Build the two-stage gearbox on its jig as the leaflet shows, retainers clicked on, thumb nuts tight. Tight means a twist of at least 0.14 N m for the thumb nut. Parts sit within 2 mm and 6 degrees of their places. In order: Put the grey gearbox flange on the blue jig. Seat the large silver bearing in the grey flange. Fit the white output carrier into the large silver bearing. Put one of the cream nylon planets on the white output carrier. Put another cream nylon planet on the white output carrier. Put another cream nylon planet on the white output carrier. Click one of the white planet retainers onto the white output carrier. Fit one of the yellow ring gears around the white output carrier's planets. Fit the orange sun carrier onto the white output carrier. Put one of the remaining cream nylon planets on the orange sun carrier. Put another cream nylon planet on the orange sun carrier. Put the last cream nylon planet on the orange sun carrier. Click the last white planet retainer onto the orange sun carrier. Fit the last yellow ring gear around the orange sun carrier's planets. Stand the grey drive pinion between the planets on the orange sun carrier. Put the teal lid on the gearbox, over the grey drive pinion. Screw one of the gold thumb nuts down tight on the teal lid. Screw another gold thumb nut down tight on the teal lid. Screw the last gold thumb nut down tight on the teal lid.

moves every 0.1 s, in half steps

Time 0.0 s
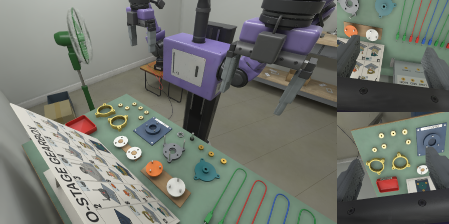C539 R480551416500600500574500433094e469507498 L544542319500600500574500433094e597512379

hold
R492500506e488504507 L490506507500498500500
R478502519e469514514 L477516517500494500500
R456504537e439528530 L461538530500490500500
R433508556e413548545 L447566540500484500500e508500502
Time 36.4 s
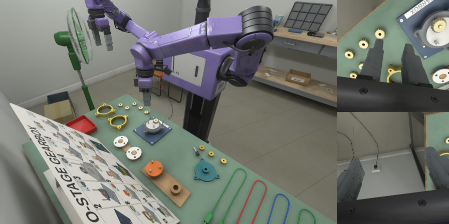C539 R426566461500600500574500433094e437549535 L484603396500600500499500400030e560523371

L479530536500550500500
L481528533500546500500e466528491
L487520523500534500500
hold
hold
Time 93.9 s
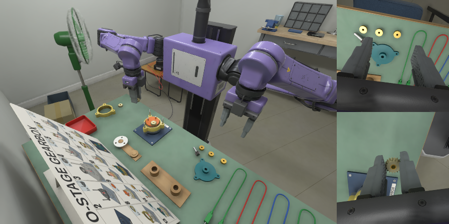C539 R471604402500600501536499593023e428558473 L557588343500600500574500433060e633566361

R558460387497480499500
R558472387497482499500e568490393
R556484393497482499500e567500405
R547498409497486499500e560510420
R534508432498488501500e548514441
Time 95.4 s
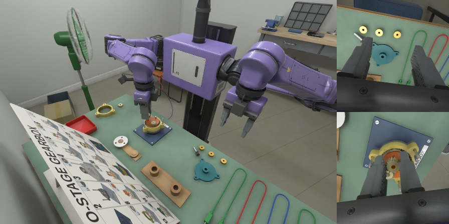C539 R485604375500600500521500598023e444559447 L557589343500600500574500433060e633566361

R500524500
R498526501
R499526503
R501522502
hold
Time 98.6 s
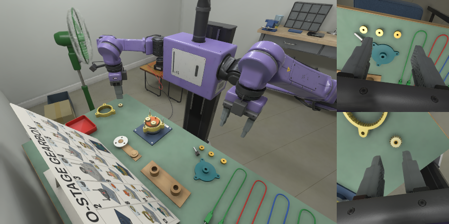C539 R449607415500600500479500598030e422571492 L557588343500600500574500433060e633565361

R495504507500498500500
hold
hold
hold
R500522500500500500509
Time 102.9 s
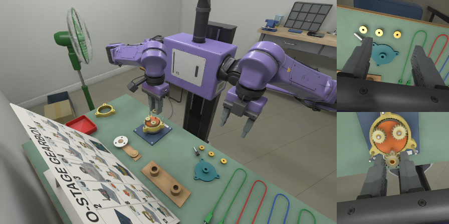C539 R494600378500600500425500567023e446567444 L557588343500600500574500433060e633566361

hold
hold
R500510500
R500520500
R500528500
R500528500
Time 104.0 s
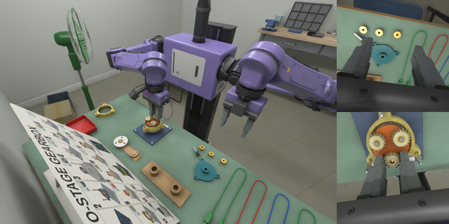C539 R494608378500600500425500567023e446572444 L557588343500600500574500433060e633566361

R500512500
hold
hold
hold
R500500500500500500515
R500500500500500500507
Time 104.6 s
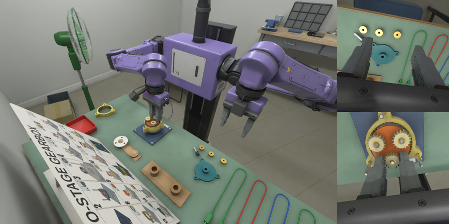C539 R494609378500600500425500566023e446574444 L557589343500600500574500433060e633566361

hold
hold
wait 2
R500480500
R497462499
R490450494500504500500
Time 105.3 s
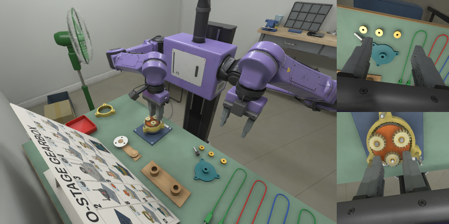C539 R494608378500600500425500567030e446572444 L557589343500600500574500433060e633566361

R476450485500508500500
R451460467500516500500e507472496
R423474448500524500500e507486496
R399490434500530500500e512500489
R385502425500534500500e518506483
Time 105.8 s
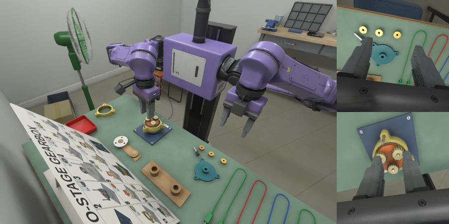C539 R484599371500600500433500574030e447567443 L557588343500600500574500433060e633566361

R382516423500534500500e525512480
R386526427500532500500e533512473
R404532440499528503500e532514476
R426532456499522503500
R455522472
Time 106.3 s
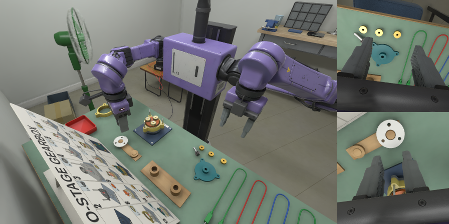C539 R464604358501600501450500587030e453569438 L557589343500600500574500433060e633566361

R476512485498508501500
hold
hold
hold
hold
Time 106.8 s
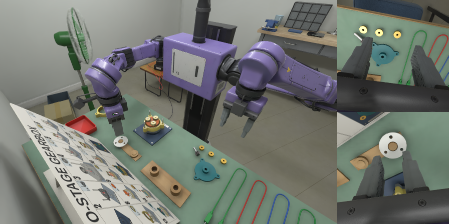C539 R461605356500600500453500588030e455569437 L557589343500600500574500433060e633566361

R500500500500500500536
hold
hold
hold
R500512500
R500534500
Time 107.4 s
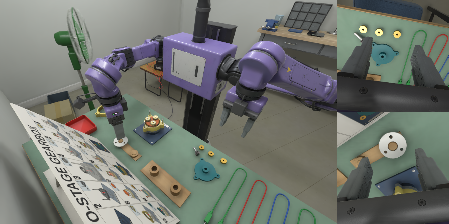C539 R461605356500600500453500588066e455569437 L557589343500600500574500433060e633566361

R500552500
R499558498
R497554499e493532504
R500550500e496532502
R500542500e496528505
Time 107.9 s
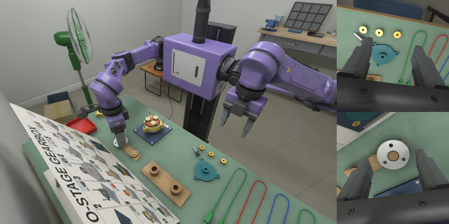C539 R460616355500600500453500588066e453575438 L557589343500600500574500433060e633566361

R500534500e497522504
R500522500
R500512500
hold
hold
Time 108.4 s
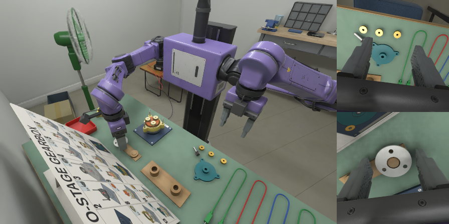C539 R460620355500600500453500588066e453578438 L557588343500600500574500433060e633566361

hold
R500500500500500500460
R500500500500500500460
R501500502500500500460
R501498502500500500490
R500498500500500500490
R500500500500500500490
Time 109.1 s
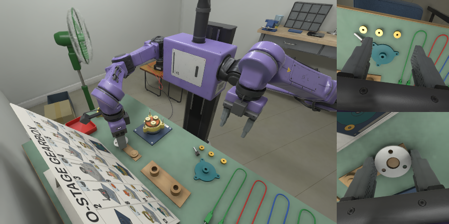C539 R461620355500600500453500588053e453578438 L557589343500600500574500433060e633566361

R500500500
hold
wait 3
R500482500500504500500
R501464502500508500500
R510440506498520501500
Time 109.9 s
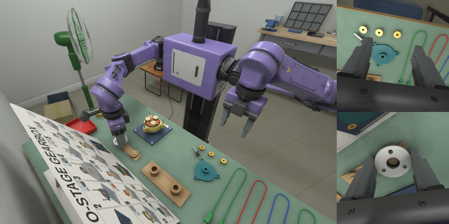C539 R461617355500600500455500589053e453576438 L557589343500600500574500433060e633566361

R521428514500530500500
R535422522500538500500e490456507
R547426532502542499500e488456511
R559436539502544499500e485458515
R569448545502546499500e482456521
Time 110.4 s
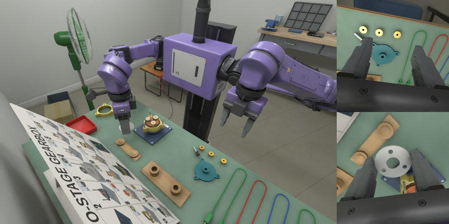C539 R469603360500600499480501598053e451568440 L557589343500600500574500433060e633566361

R576460548502546499500e484456520
R579470551502546499500e487456518
R580484552502544499500e489462517
R580496552502544499500e491468516
R570508546502538499500e493478513
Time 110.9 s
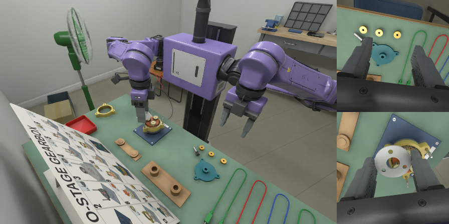C539 R484599370500600499511501599053e448560444 L557589343500600500574500433060e633566361

R556514536502532499500e497486506
R536514524
hold
R507504505500504500500
hold
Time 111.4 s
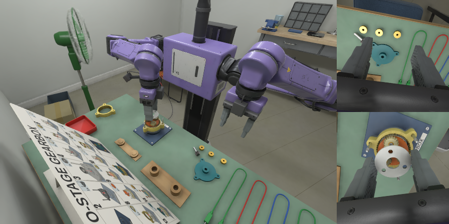C539 R490601374500600500522500598053e447558445 L557589343500600500574500433060e633566361

hold
hold
R500510500
R500520500502500499500
R500528500
R500526500
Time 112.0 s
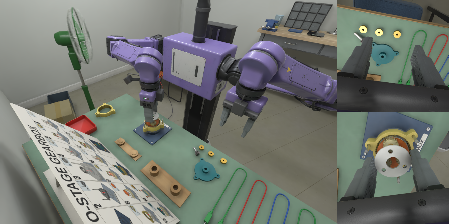C539 R490604374500600501522499597053e447559445 L557589343500600500574500433060e633566361

R500524500
R500522500
R500518500
R500514500
hold
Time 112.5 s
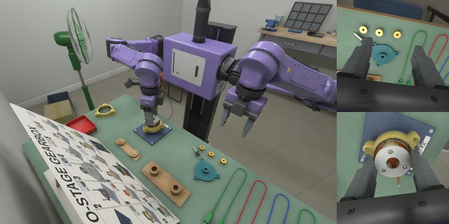C539 R490607374500600501522499597053e447561445 L557588343500600500574500433060e633566361

R500508500
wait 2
R500502500
R500498500
R500494500
R501492502500498500500e500502500
R501492502
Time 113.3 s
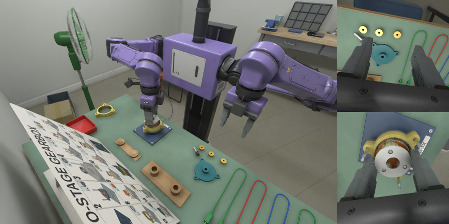C539 R490606374500600501522499598053e447561445 L557589343500600500574500433060e633566361

R501494502500496500500
hold
hold
hold
R501502502
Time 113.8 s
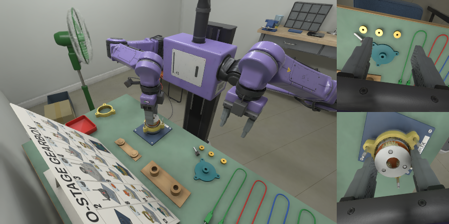C539 R490606374500600501520499598053e447561444 L557589343500600500574500433060e633566361

R501504502499500498500
R501506502
R500506500
hold
hold
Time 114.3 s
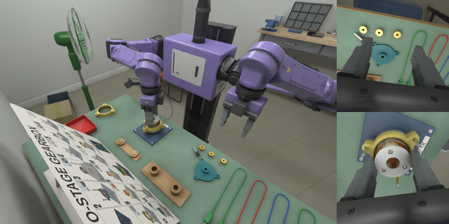C539 R490607374501600501520499598053e446562445 L557589343500600500574500433060e633566361

hold
hold
R498500501500498500514
R498500501500498500506
hold
R501500502
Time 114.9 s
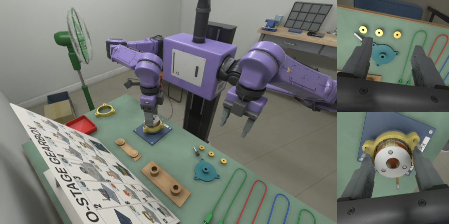C539 R490607374501600501520499598059e446562445 L557589343500600500574500433060e633566361

hold
hold
R500500500
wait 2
R500482500
R496466502498500501500
R482458509
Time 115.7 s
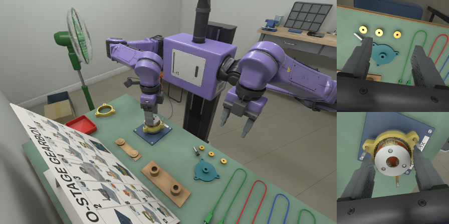C539 R490606374501600501520499598059e446561445 L557589343500600500574500433060e633566361

R463462520e477484526
R432474534e459494542
R406484546e444506560
R387494556e434512576
R378500561e435516582
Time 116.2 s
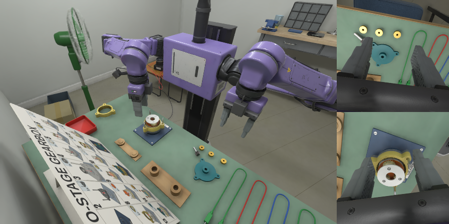C539 R480600379501600499520500598059e438560454 L557589343500600500574500433060e633566361

R376506564e438522588
R374512565501498502500
R373516564
R373520564
R376524562e465532582
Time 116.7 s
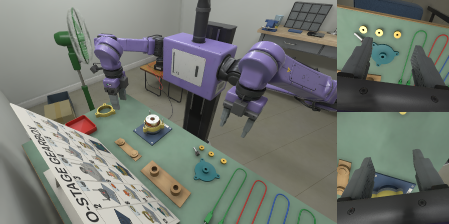C539 R453602393500600499519501598059e427564471 L557589343500600500574500433060e633566361

R384528560e472536574
R402528550
R425524538
R454516525501498502500
hold
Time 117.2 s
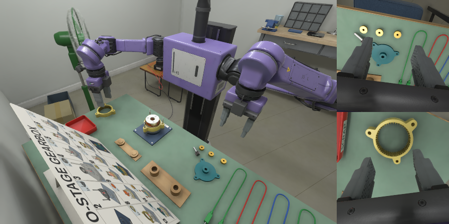C539 R435606402501600499519501598059e423570484 L557588343500600500574500433060e633565361

hold
hold
hold
R500500500500500500531
hold
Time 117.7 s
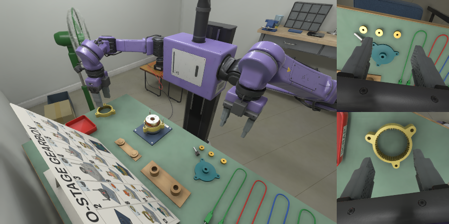C539 R433607403500600500518500598060e423570484 L557589343500600500574500433060e633565361

hold
hold
R500504500
R500522500
R498542501
R498556501
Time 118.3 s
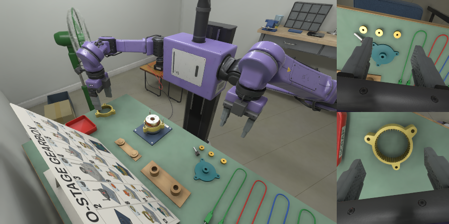C539 R433610403500600500518500598090e423571484 L557588343500600500574500433060e633565361

R498558501e502534504
R500554500e500534500
R500548500
R501538502
R501528502
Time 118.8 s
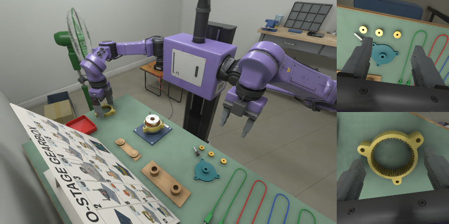C539 R433620403500600500518500598090e423577485 L557589343500600500574500433060e633566361

hold
R500508500
hold
hold
hold
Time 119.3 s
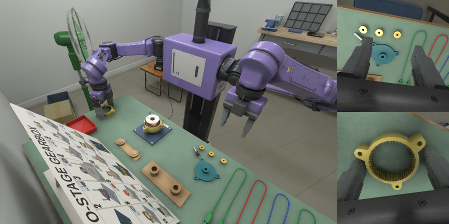C539 R433622403500600500518500598090e423578485 L557589343500600500574500433060e633566361

R500500500500500500460
R500500500500500500460
R500500500500500500460
R500500500500500500490
R500500500500500500490
R500500500500500500490
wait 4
R500482500
R500462500
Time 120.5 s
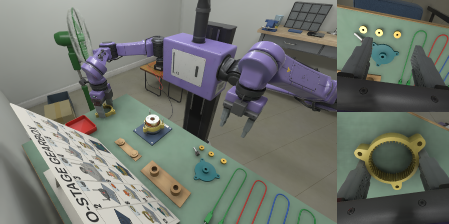C539 R433622403500600500518500598071e423578485 L557589343500600500574500433060e633566361

R505442497
R515432494e503462485
R540428481e507460471
R565430470502502499500e513460452
R588436457
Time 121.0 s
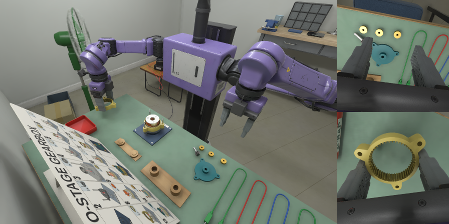C539 R438610400500600500518500598071e424571482 L557588343500600500574500433060e633566361

R604444449
R611452445
R616460445e539460420
R617466444e543468420
R619472443e550472419
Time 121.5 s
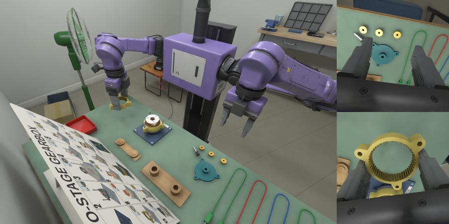C539 R457601391500600501519499598071e430562466 L557589343500600500574500433060e633566361

R621476442498502501500e558470417
R621482442e563474419
R619490443e568480420
R612498447e568488427
R594506454
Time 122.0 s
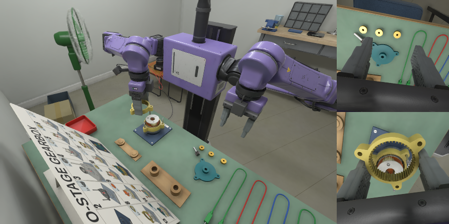C539 R483597378499600501520499598071e443557450 L557589343500600500574500433060e633566361

R570510465
R543510479
hold
R507502496499500498500
hold
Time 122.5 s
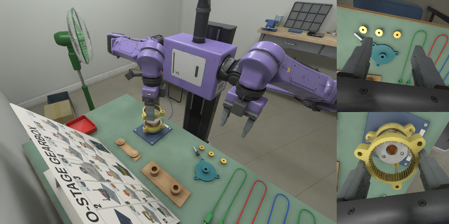C539 R492598374500600500520500598071e449557444 L557589343500600500574500433060e633566361

hold
hold
R500510500
R500520500
R500526500
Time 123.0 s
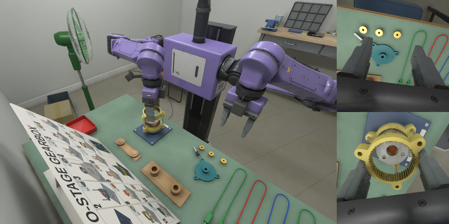C539 R492600373500600500520500598071e449557444 L557589343500600500574500433060e633566361

R500524500
R500522500
R500520500
R500518500e496520497
R500520500e496518497
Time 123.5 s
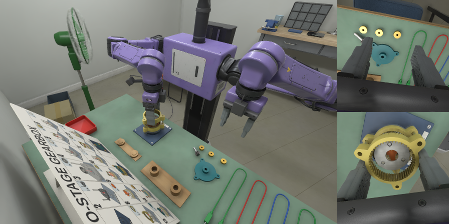C539 R492604374500600500520500598071e448560444 L558588343500600500574500433060e633566361

R500514500e497514499
R500514500
R500512500
R500510500
hold
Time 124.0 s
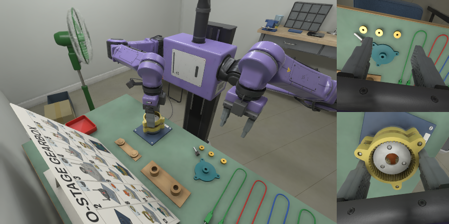C539 R492607374500600500520500598071e447562444 L557589343500600500574500433060e633566361

hold
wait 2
R500506500
R500512500
R500516500
R500516500
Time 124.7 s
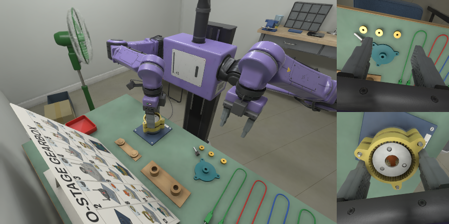C539 R492609374500600500520500598071e447563444 L557588343500600500574500433060e633566361

R500512500
hold
hold
hold
R500500500500500500514
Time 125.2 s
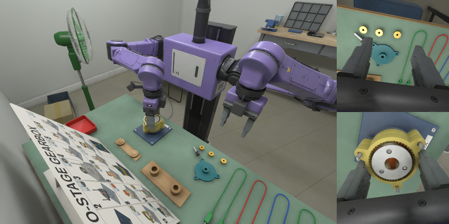C539 R492610374500600500520500598071e447564444 L557588343500600500574500433060e633566361

R500500500500500500509
hold
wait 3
R500480500 L521498500
R500464500 L538498500
R500460500 L546496501
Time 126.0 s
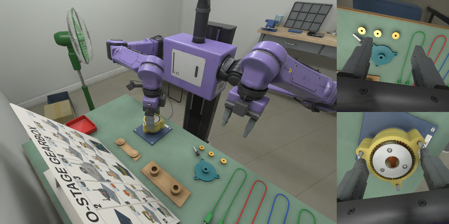C539 R492608373500600500520500598080e447562444 L560588343500600500574500433060e634568361

R503470501501496502500e507486496 L540498499
R500480500500494504500 L533498498
R499486498500492504500 L529498498
R499488498500494504500 L527498499
R499488498502494504500 L527498499
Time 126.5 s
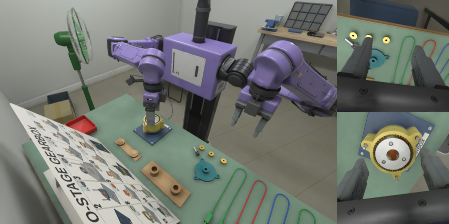C539 R492603373498600500516500599080e449560443 L567588343500600500574500433060e637574364

R499488498502494504500 L530496500
R499488498500492504500 L530496500
R499486498500492504500 L531496499
R502484490501480511500 L554494498
R505484479501468518500 L584490496
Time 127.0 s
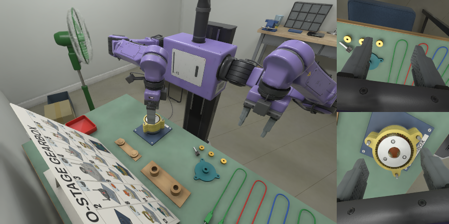C539 R492601373495600501510500599080e450558443 L573587343500600500574500433060e641574368

R509486466500454525500e547498468 L614490496
R516490458498446530500e552504465 L632490497
R518494454495442532500e551514464 L637494497e559484618
R519500451493442533500e545520469 L635500498e548484619
R522506452488440533500e536528474 L619508498e537488603
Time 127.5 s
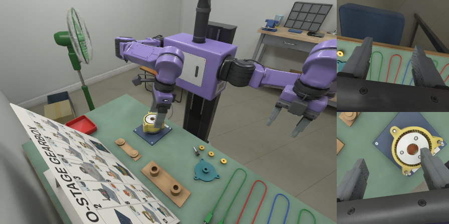C539 R494599365476597494476500597080e460558436 L597586342499600500574500433060e654572389

R526508455486440533500e529534478 L597516498e527496581
R530510459483440532500e517542484 L565516499
R537512462482440530500
R539514468478440527500 L514504501
R544516472477440526500
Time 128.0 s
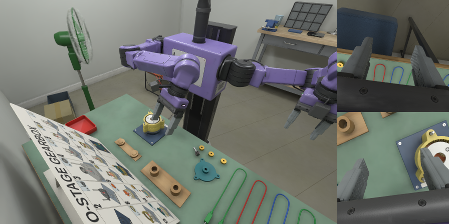C539 R500601357463589472439500579080e464566432 L610588341500600500574500433060e657572400

R537512480481452519500
R523508488486468512500e492530502 L500500500
R511502494
hold
hold
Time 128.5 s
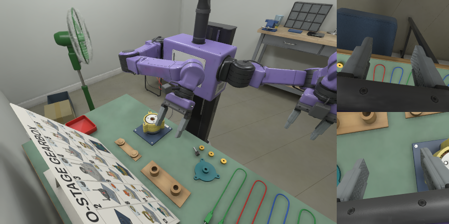C539 R505603354464582456423500564080e463571433 L611588341500600500574500433060e657572400

hold
R503500501498498501460
R514506497492482506460
R530512493483464511460
R544516493476450515470e476542511
